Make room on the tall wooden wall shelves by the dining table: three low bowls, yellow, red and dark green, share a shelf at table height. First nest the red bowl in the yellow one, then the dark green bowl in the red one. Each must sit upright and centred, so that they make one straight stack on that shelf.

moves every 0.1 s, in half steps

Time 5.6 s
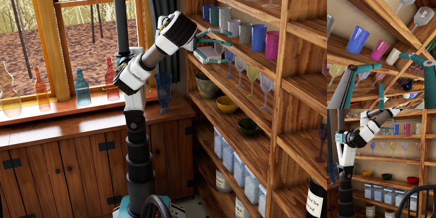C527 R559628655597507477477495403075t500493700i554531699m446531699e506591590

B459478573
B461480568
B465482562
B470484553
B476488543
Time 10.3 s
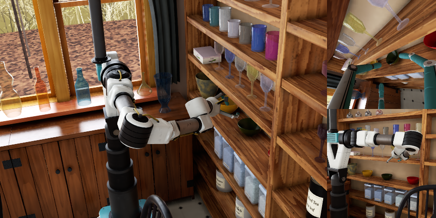C527 R561704648557538573484592465075t500494700i555531699m445531699e464657531

R538630324501568530500
R521620327496562525500
R507610332494558522500e441474490
R494596341492552518500e448476494
R485582355491546517500e455476496
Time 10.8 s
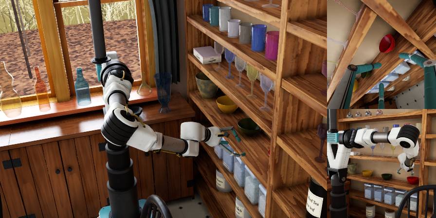C527 R566729610574550544456587477075t500494700i555531699m445531699e451652529

R480568373491538514500e465474498
R478552395491532511500e473480501
R480540417491524508500e482482501
R483526441494518505500
R488514464
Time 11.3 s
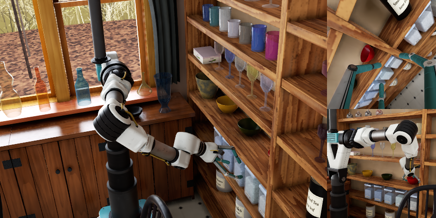C527 R562740589578557527446582482075t500494700i555531699m445531699e446647528

hold
R497498497499502501500
hold
hold
hold
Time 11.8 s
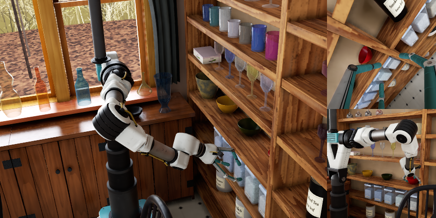C527 R562740588578558525445582483075t500494700i555531699m445531699e445646528

R508500520499502499500
R516504537500504497500
R531510562500506497500
R543514578502508496500
R558518594502510496500
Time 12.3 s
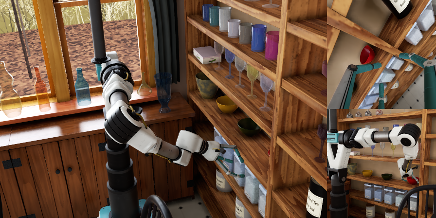C527 R568742597579556523446583485075t500494700i555531699m445531699e454650529

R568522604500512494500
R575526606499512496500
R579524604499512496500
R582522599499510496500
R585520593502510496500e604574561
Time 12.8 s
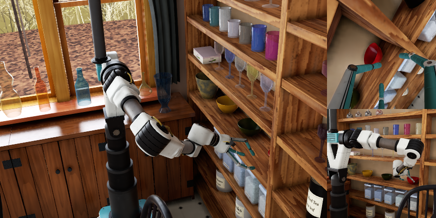C527 R585748618583554517447584489075t500494700i555531699m445531699e477669536

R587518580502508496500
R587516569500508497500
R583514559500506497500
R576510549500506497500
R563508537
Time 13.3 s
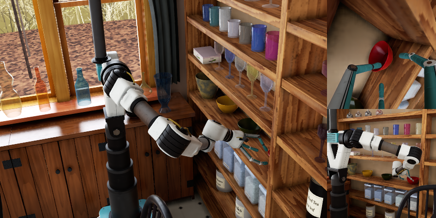C527 R603751630584552513449585492075t500494700i555531699m445531699e495681549

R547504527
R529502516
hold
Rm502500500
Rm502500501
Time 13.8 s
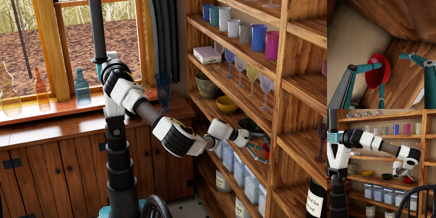C527 R608752633585552512449586492075t500494700i555531699m446532699e499683554

Rm501500500
hold
R494496508
R488494519
R482492539500496500500
R478490559500494500500
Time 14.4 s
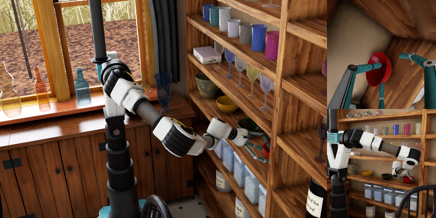C527 R607752635585552513449586492075t500494700i555531699m446532699e500684554

R488496563
R505506555
R523518539499498501500
R533524524e523512528
R535522514e519508523
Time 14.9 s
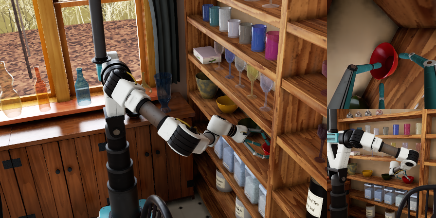C527 R609754645584552515448585491075t500494700i555531699m446532699e505687561

R532516508e515506519
R524508505e510504513
hold
hold
hold
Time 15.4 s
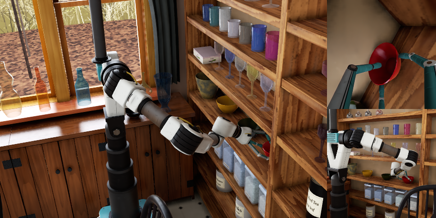C527 R614757646584553515448585490075t500494700i555531699m446532699e507688563

hold
hold
R499496501
hold
R500496500
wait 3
Rt500513495
hold
Rt500513494
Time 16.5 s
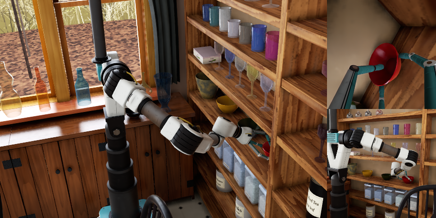C527 R614757646584553515448585490074t500506695i555531699m446532699e507688563

Rt500513493
Rt500513493
Rt500512493
Rt500512492
Rt500512492
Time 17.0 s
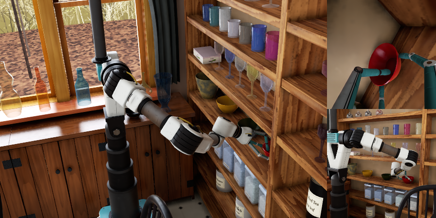C527 R614757646584553515448585490086t500524685i555531699m446532699e507688563

Rt500510492
Rt500508493
Rt500506493
Rt500507493i499500501m500499501
Rt500508493i497499501m500498501
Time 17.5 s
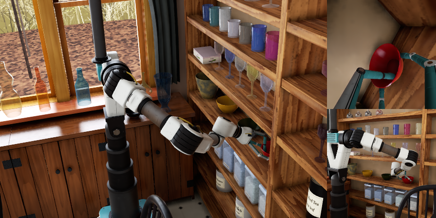C527 R614757646584553515448585490097t500535675i556533699m445533699e507688563

Rt500508493i495497501m502496501
R497490503i493495501m505494501
R497478503t500505495i491493500m507492500
R497460503500500497500t500503497i491492500m509491500
R494442503
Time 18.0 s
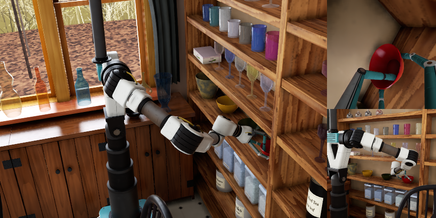C527 R614754646584553515448585490098t500537673i556533700m443532699e507687563

R484434507502500493500
R471430508502500490500
R459436511502500484500
R446442515503500480500
R444456517505500479500
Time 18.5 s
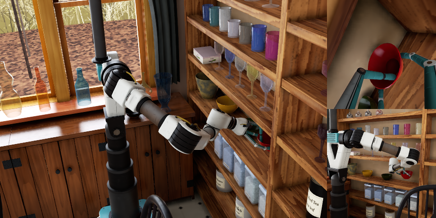C527 R608742648587546516455589491097t500536674i556532699m444531699e505684559

R451468515505500482500
R464480512503500486500
hold
hold
hold
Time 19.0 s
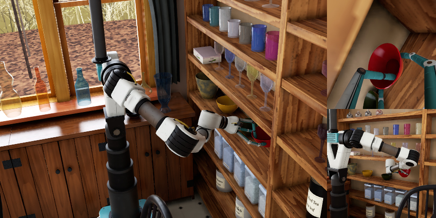C527 R602737650591538516463592493097t500536674i556532699m443531699e503686558

hold
R490496518
R479496536
R466496563e524518535
R456494582e532526549
